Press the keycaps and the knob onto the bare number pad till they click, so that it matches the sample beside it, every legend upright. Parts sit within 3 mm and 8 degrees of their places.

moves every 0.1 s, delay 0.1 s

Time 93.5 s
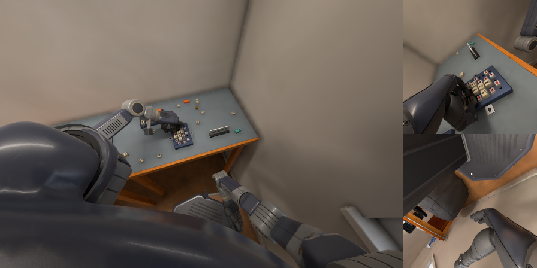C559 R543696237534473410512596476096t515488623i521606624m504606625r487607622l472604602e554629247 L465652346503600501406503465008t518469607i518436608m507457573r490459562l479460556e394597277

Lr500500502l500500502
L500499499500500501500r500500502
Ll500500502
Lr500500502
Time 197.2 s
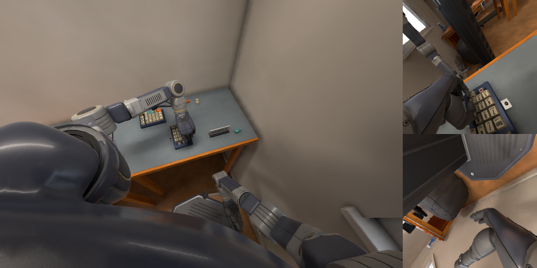C559 R543696237534473410512596476096t515488623i521606624m504606625r487607622l472604602e554629247 L479651335500600500464500593001t518465607i518441608m507456574r490460566l479461559e415592314

Lt500499500i501505500
L501501499t500498500i501505500
L501501499t500497500i500504500
L500501499t500497500
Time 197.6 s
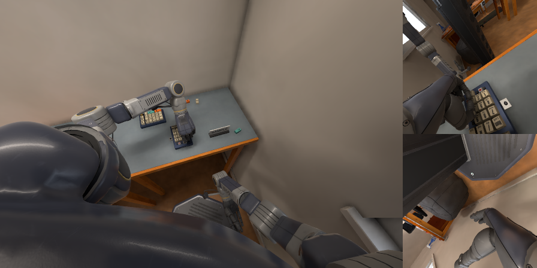C559 R543696237534473410512596476096t515488623i521606624m504606625r487607622l472604602e554629247 L479651335500600500465500593000t518464607i519446608m507456574r490460566l479461560e416592313

L500502499t500496499
L500503499t500495499
L501507498t500499499i500502499e502499502
L501512498t500498498i501503498m500500499r500500498l500500498
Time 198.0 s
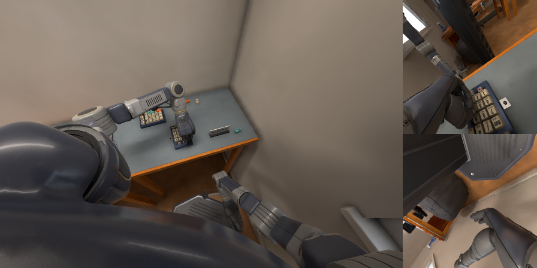C559 R543696237534473410512596476096t515488623i521606624m504606625r487607622l472604602e554629247 L479652335500600500465500593000t518461607i519448608m507456574r490460566l479461560e416592313

L500516499t501497498i501505498m500500497r500500497
L500520500l501500497
L499519500500501501500m500500497r500500497l501499497
Lm500500497r500500497
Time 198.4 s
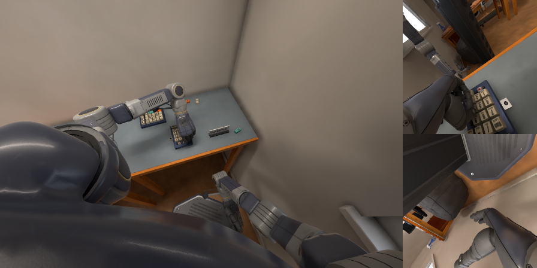C559 R542696238534473410512596476096t515488623i521606624m504606625r487607622l472604602e554629249 L479654336501600500464500593000t518462603i520450604m507456572r490460564l479461558e416592315

L498519501t500495501m500500497r500500497l501499498
Lm500500497r500500497l500500498
L498516501t500495501i500503502l500500498
L498504501t500500502i499497503m499500500r499500500l500501500
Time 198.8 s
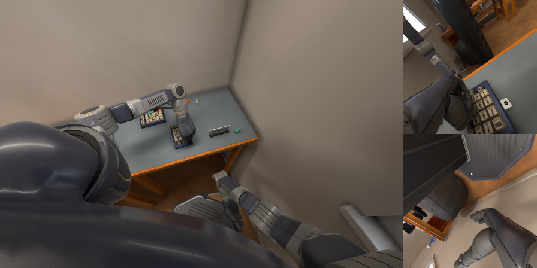C559 R542696238534473410512596476096t515488623i521606624m504606625r487607622l472604602e553629249 L479654336500600499465501594000t518462603i520450604m507456568r490460560l479460554e417592316

L499491501t499509503i497486504m500500502r500500502l500501503
L505486501501498499500t499515503i497479503m500499504r500499505
L513485501500497499500t499514502m500499504
L524486502500495500500t500510502i499490500r500499503l500500502e512494512
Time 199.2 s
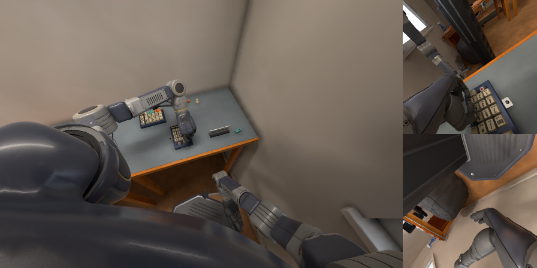C559 R543696237534473410512596476096t515488623i521606624m504606625r487607622l472604602e554629247 L482649335500600499463501593015t517474607i517432608m507456571r490459563l479461557e417591315

L534486505500493500500t500504500m500501503r500500502e519494516
L544486508499491499500t500502499l500500502e526496517
L550486510499489499500m500501502r500501501e532496518
L555487510499489499500e537496518
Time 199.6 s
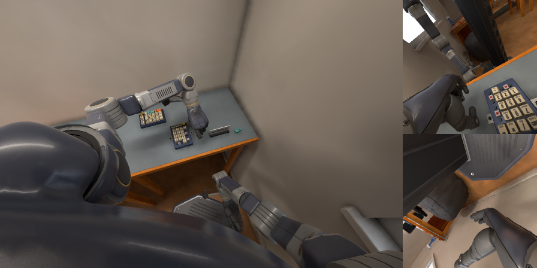C559 R543696237534473410512596476096t515488623i521606624m504606625r487607622l472604602e554629247 L500643339501600498451502587020t517478606i517429608m507457574r490460565l478461559e428589322

L559489510499489499500e541495517
L560492511499489499500e544495514
L560496511500489499500e546495511
L557502510500489499500e545496507
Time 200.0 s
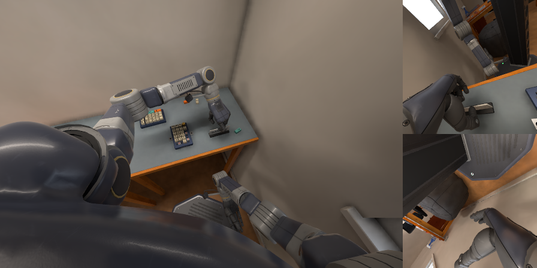C559 R542696237534473410512596476096t515488623i521606624m504606625r487607622l472604602e554629247 L525640344502600496438504578020t517478606i517429608m506457574r490460566l478461559e446587329

L553508510500489498500e543498503
L545515509500490498500
L537523507500491499500
L527534505500494499500
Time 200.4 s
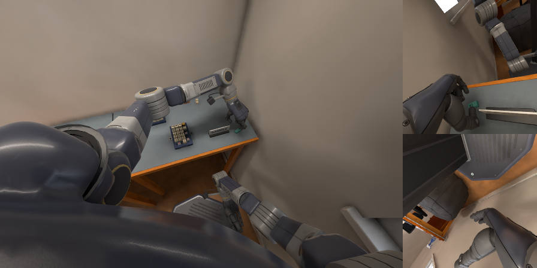C559 R542696237534473410512596476096t515488623i521606624m504606625r487607622l472604602e554629247 L545646348504600495427506568020t517478606i517429608m506457574r490460566l478461559e464587329

L517538503501496499500
L507526501
L501509500
hold
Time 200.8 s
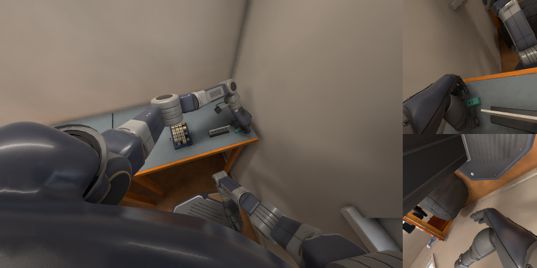C559 R542696237534473410512596476096t515488623i521606624m504606625r487607622l472604602e554629247 L550657349504600496424506565020t517478606i517429608m506457574r490460566l478461559e472590326

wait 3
L499500499
hold
L499499499
hold
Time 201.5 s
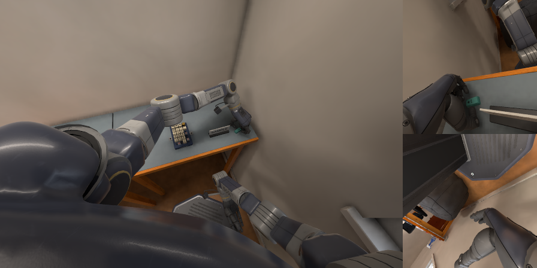C559 R542696237534473410512596476096t515488623i521606624m504606625r487607622l472604602e554629247 L550657349505600496424506565020t517478606i517429608m506457574r490460566l478461559e472590326

L499499499
hold
L499501499t500495500i500505500
L500505499
L500506499i500505500
L500503499i500505500
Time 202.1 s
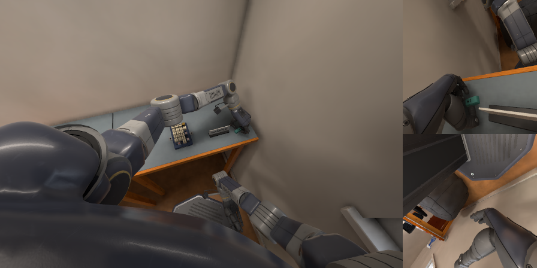C559 R542696237534473410512596476096t515488623i521606624m504606625r487607622l472604602e554629247 L550658349505600496425506565015t517475606i517432608m506457574r490460566l478461559e472591326

L500501499t500499500i500505500
Lt501498500i501505500
Lt501497500i501505500
Lt500496500i500505500
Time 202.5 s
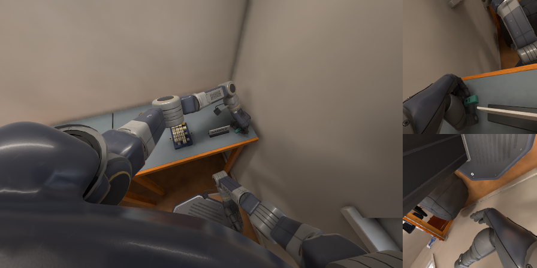C559 R542696237534473410512596476096t515488623i521606624m504606625r487607622l472604602e554629247 L550660349504600496424506565009t518472606i518438608m506457574r490460566l478461559e473591325

Lt500496500i501505500
Li500503500
Lt500499499i501502498m500500499
Lt500498498i501503497m500500497r500500497l501499498
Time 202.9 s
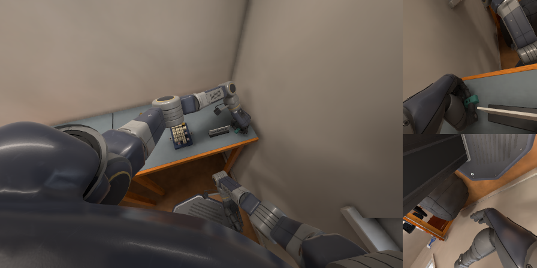C559 R542696237534473410512596476096t515488623i521606624m504606625r487607622l472604602e554629247 L550659350505600496424506565006t518469607i518441609m506457574r490460566l478461559e473591325

L499499499t500497498i501505497
L499497499m500500497l501500497
L497486499500499500500m500500497r500500497l500500498
L491468498500497500500e475491510
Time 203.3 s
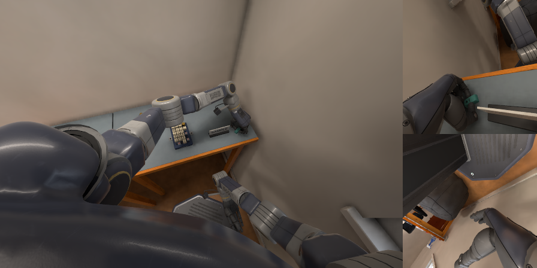C559 R542696237534473410512596476096t515488623i521606624m504606625r487607622l472604602e554629247 L550659349504600496424506565005t518469607i518441608m506457571r491460563l479461557e471591326

L481459498500492500500m500500497l500499498e457491511
L471462497500486500500m500500497r499499498e445496506
L462470496500481500500e438502498
L454477495500478500500e434505489
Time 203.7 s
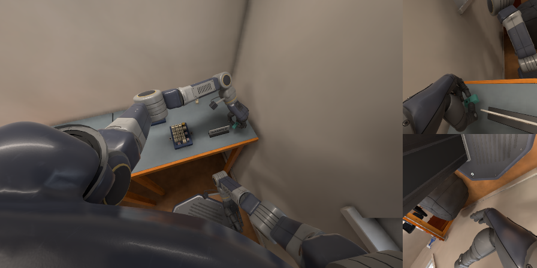C559 R542696237534473410512596476096t515488623i521606624m504606625r487607622l472604602e554629247 L540643349505600498415505553005t518469607i518441608m506456567r490460560l479460555e448589328

L449484494499476500500e433506480
L445490493499475500500e435507472
L442496493499476500500e438509464
L442501494500476500500e444510457
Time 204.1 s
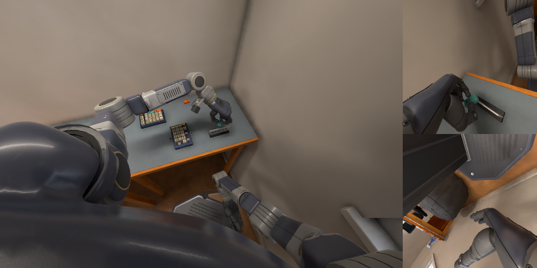C559 R542696237534473410512596476096t515488623i521606624m504606625r487607622l472604602e554629247 L521638347506600499403506523005t518469607i518441608m506456566r490459560l479460554e426591320

L444506494500476500500e452510452
L447510494500476500500e460510449
L451514495500477501500e469510450
L458517495499479501500e479510454
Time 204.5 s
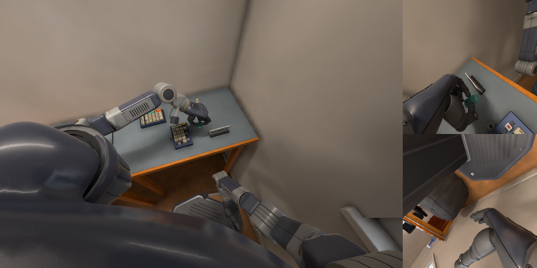C559 R543696237534473410512596476096t515488623i521606624m504606625r487607622l472604602e554629247 L497640345507600501401507487005t518469607i518441608m506456566r490459560l479460554e404595299

L468519496499484500500e488509462
L479522498500490500500
L489518498500495501500
L496508499500498501500
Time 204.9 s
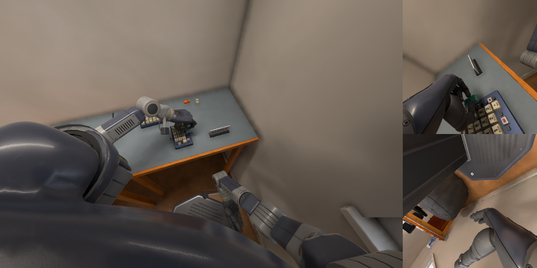C559 R543696237534473410512596476096t515488623i521606624m504606625r487607622l472604602e554629247 L481649344506600502408507462005t518469607i518441608m506456566r490459560l479460554e398601281

L499501499
hold
hold
L501500499
L501501499500501500500
